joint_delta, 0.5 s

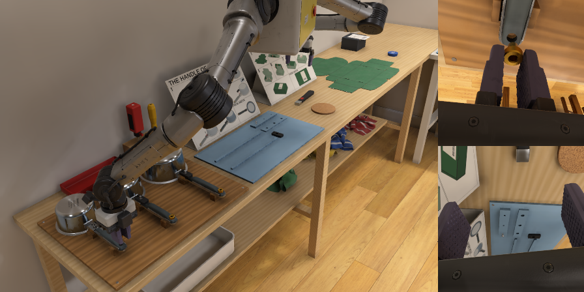R joints -67 18 46 133 57 -84 -105, 29 -464 182, 1 14 -99, -100 6 0, 94. L joints -17 72 -17 66 86 -52 -42, 256 715 74, 0 0 -100, -34 -94 0, 17. Torso joints 591. Base. Camera -350 1415 865, 34 -79 -51, -93 -37 -4

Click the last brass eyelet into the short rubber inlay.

L526480491476486495487483
